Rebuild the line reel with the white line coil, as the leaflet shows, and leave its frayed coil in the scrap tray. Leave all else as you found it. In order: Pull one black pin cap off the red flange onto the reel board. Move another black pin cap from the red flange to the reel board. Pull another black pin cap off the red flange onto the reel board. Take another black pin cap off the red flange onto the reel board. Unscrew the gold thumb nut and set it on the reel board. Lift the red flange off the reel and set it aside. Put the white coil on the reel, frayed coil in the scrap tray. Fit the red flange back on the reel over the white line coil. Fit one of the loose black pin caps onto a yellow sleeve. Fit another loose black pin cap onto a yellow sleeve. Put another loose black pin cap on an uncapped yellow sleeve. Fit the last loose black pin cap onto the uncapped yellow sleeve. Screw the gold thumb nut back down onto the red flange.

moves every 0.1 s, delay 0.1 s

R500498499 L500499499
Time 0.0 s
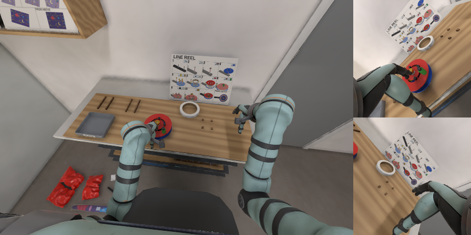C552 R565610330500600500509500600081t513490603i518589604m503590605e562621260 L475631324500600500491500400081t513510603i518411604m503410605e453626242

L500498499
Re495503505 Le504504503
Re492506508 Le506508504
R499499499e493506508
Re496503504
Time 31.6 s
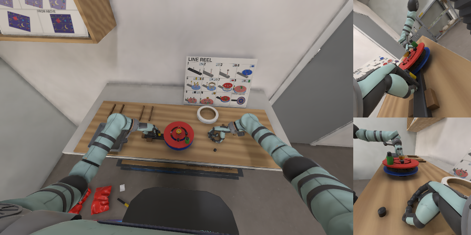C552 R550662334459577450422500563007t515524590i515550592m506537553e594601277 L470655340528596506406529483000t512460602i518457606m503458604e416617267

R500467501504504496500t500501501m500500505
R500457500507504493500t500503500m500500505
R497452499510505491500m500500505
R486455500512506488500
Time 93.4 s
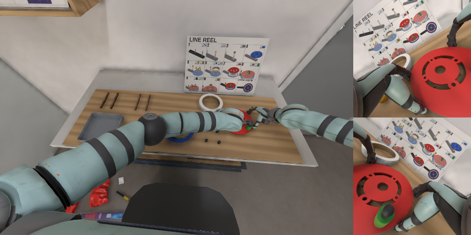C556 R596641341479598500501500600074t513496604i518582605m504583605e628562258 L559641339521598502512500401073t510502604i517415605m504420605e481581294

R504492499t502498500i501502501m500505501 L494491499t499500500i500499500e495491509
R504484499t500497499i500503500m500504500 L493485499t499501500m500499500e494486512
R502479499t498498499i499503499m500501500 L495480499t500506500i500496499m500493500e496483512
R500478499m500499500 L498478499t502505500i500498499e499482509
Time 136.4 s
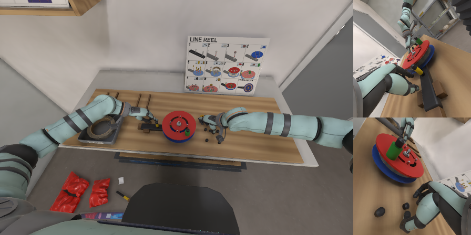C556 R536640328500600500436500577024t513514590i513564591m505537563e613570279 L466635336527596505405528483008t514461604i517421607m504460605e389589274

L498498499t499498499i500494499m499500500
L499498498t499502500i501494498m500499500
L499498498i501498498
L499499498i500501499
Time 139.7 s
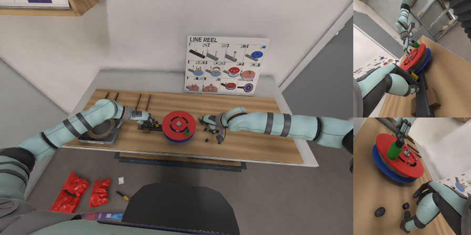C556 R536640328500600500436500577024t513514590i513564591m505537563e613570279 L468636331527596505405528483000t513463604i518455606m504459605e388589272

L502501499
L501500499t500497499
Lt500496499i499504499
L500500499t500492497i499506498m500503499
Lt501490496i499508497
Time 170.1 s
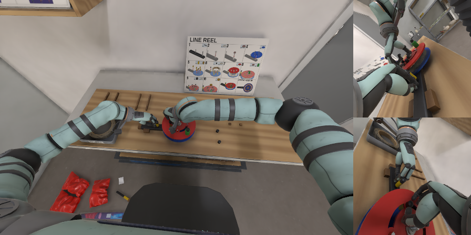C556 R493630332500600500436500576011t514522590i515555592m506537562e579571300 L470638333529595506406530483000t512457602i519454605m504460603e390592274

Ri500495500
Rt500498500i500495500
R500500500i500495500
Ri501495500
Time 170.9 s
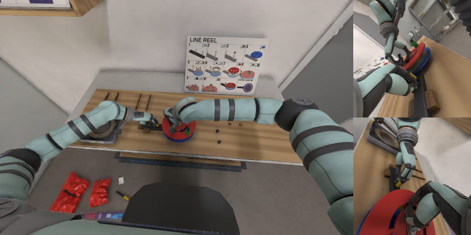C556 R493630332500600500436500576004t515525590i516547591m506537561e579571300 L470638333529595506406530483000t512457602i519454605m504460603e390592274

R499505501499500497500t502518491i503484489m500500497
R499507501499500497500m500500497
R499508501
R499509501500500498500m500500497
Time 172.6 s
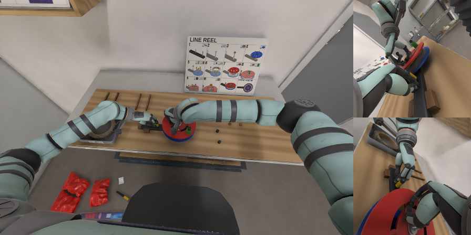C556 R493630332497600501435498576003t515526591i516547591m506538553e581572299 L470638333529595506406530483000t512457602i519454605m504460603e390592273

R500499500500500500500
hold
hold
R500499501
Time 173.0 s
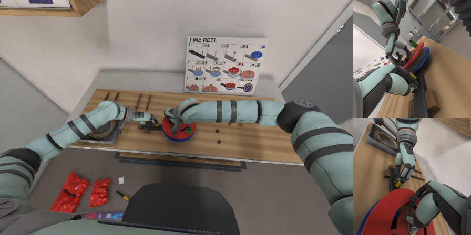C556 R493630332497600501435497576003t515526591i516547591m506538553e581572298 L470638333529595506406530483000t512457602i519454605m504460603e390592273

Rt501515492i503486491
Rt500507497i501494497
R500498500499499500500t500499500i500501500
hold
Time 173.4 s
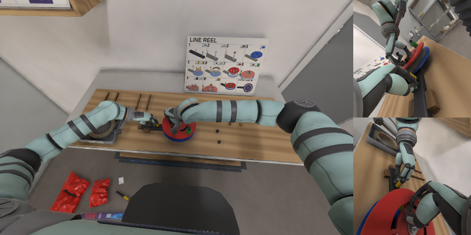C556 R493630332497600501435497576003t515526591i516547591m506538553e581572299 L470638333529595506406530483000t512457602i519454605m504460603e390592273

R500498501t500498500i500502500
Rt500498499i500502499
R500498501t499496499i499505499
R500485500500500499500t499490499i499511499m500499504
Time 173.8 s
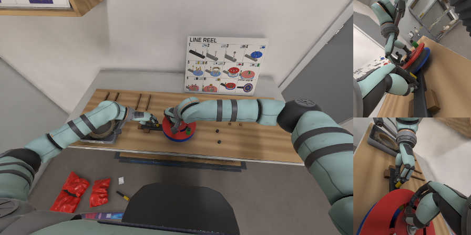C556 R493630332497600500435498576007t515524591i515549592m506538553e581571299 L470638333529595506406530483000t512457602i519454605m504460603e390592273

R501469500500501499500t498489500i498514500m500500505
R514467500t499494500m500500505
R532475499499499500500m499500505
R545486497499498499500m499500504
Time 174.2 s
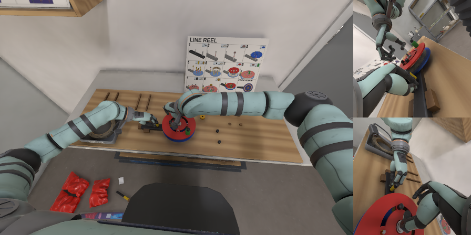C556 R496619332498600501435498576024t513513590i514562591m506537557e584565300 L470638333529595506406530483000t512457602i519454605m504460603e390592274

R551495497m500499504
R553500496499499499500m500500502
R553501496499498499500
R553501496
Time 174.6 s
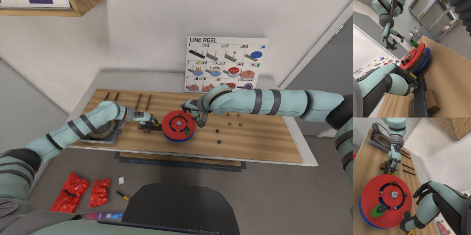C556 R517616330498600501434498575024t513514590i513564591m505536562e603559291 L470638333529595506406530483000t512457602i519454605m504460603e390592273

R553501497499499499500e535483469
R552505497499499499500e530484469
R549511497500499499500
R534525498
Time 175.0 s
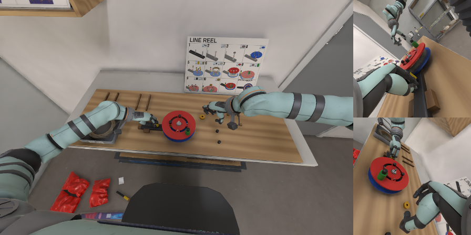C556 R541617328499600500432499573024t513514590i513564591m505537562e619553277 L470638333529595506406530483000t512457602i519454605m504460603e390592274

R516538500
R505539501
R501534501
R499526500
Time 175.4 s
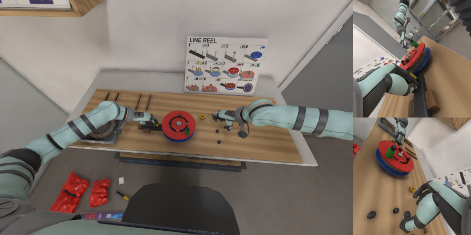C556 R551631327500600500432500573024t513514590i513564591m505537562e622559272 L470638333529595506406530483000t512457602i519454605m504460603e390592274

R499519500
R499511501
hold
hold
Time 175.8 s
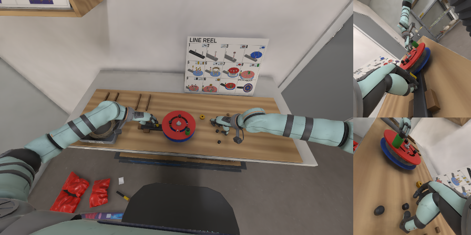C556 R550640327500600500432500573024t513514590i513564591m505537562e621566272 L470638333529595506406530483000t512457602i518454605m504460603e390592274

hold
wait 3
R500502501t500504500i500496500
R501505501
R500506501t501504500i501495500
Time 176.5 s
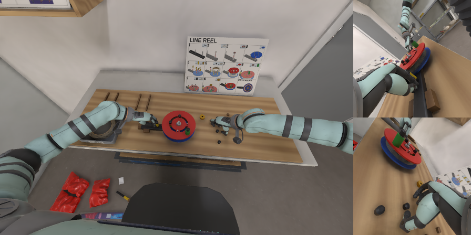C556 R551641328500600501432500573022t513515590i514562591m505537562e621566272 L470638333529595506406530483000t512457602i518454605m504460603e390592274

R500506501i501495500
R500505501t500502500i500496500
R499504501t500503500i500496500
R499503501t500503500i500496500
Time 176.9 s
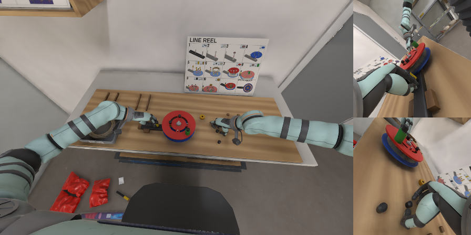C556 R551644328500600501432500573016t514519590i514557591m505537562e620568272 L470638333529595506406530483000t512457602i518454605m504460603e390592274

Rt501503500i501496500
Rt501503500i501495500
Rt500503500i500496500
Rt500504500i500496500
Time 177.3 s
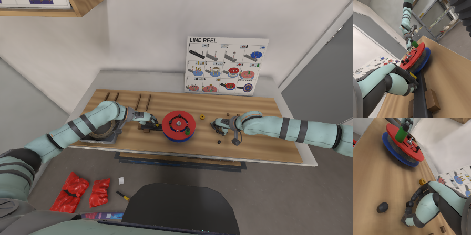C556 R551644328500600501432500573009t515523591i515552591m505537562e620568272 L470638333529595506406530483000t512457602i518454605m504460603e390592274

Ri500495500
Rt500504500
Rt500499500i500499500
Rt500501499i500498499
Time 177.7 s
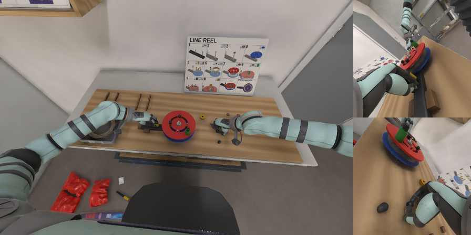C556 R551644328500600501432500573005t514526591i515549592m505537562e620568272 L470638333529595506406530483000t512457602i518454605m504460603e390592274

R499498501t501504497i501496497m500500497
R499489501t501506497i501495497
R500477501
R500464501t500506498i501494497m500500497
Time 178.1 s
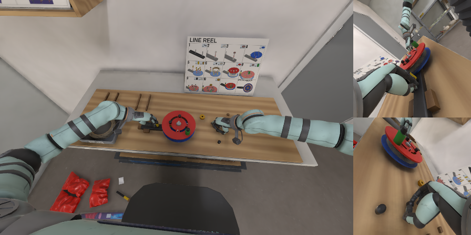C556 R551641328500600501432499573004t515526590i515548591m505537560e620567272 L470638333529595506406530483000t512457602i518454605m504460603e390592274

R499456501i501494498
R494453501m500500497
R486456501m500500497
R471471503e489486518
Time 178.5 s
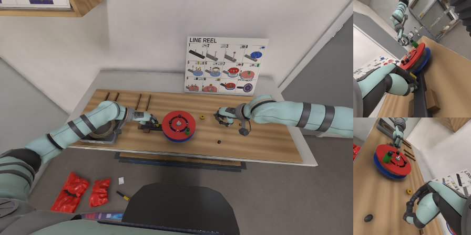C556 R549622328500600501432499573004t514526590i515548592m505537556e623556272 L470638333529595506406530483000t512457602i518454605m504460603e390592274

R457486504499499500500
R451495504i501494497m500500498
R450498504
R453500503
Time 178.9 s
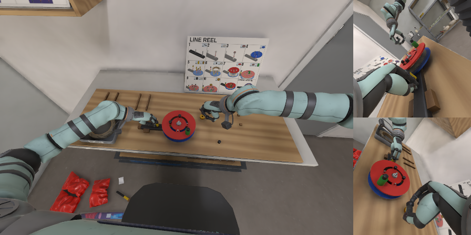C556 R530616329500600500431500573003t514526590i515548592m505537554e614554283 L470638333529595506406530483000t512457602i519454605m504460603e390592273

R458503503
R469510502
R481516502
R491518501
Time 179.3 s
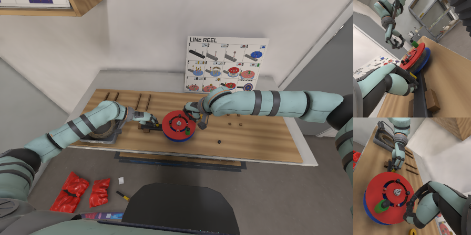C556 R514619330500600500431500573003t514526590i515548592m505537553e601560293 L470638333529595506406530483000t512457602i519454605m504460603e390592273

R498515501
R500508501
hold
hold
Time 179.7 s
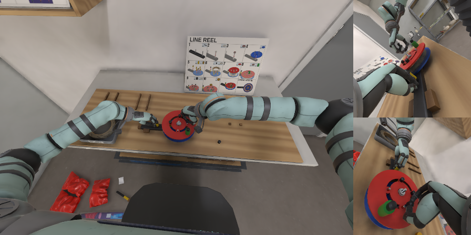C556 R513625330500600500431500573004t514526590i515548592m505537553e599565293 L470638333529595506406530483000t512457602i519454605m504460603e390592273

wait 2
R499503501502500500500
R499506501503500500500
R500506500
R500506500
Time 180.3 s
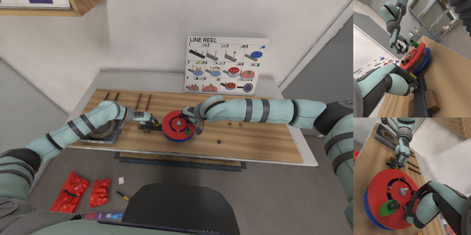C556 R513626330500600503431498573004t514526590i515548592m505537553e599567292 L470638333529595506406530483000t512457602i519454605m504460603e390592274

R500505501
R500503501
R499503501
R499503501
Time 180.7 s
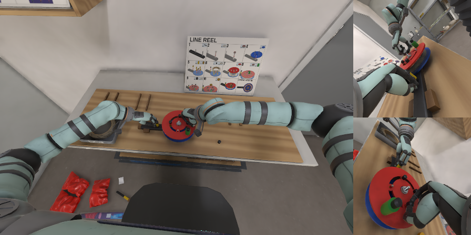C556 R513628330500600503431498573004t514526590i515548592m505537553e598568292 L470638333529595506406530483000t512457602i519454605m504460603e390592273

R500502501
hold
hold
hold
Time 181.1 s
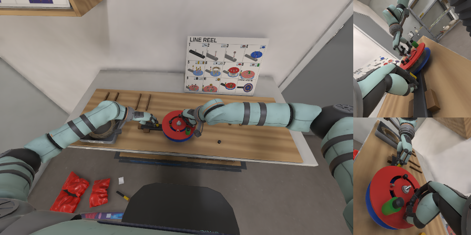C556 R513629330500600503431498573004t514526590i515548592m505537553e598569292 L470638333529595506406530483000t512457602i519454605m504460603e390592274

hold
R499501500t502510496i502490493m500501500
R500503500t502516492i503485489
R501504501500500502500t503518491i503484488
R501505501501500503500t502515494i501486491
R501506501501500503500t501512495i501489493m500500499
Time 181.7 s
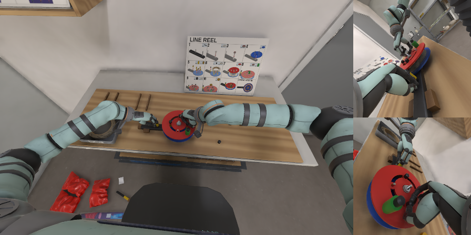C556 R513630330498600503431497573004t515526590i517547591m505538553e599570291 L470638333529595506406530483000t512457602i519454605m504460603e390592274

R501506500500500503500t502514494i503487492
R501507501t502516493i503486492
R500508501500500501500t502518492i503485491
Rt502519490i504484489
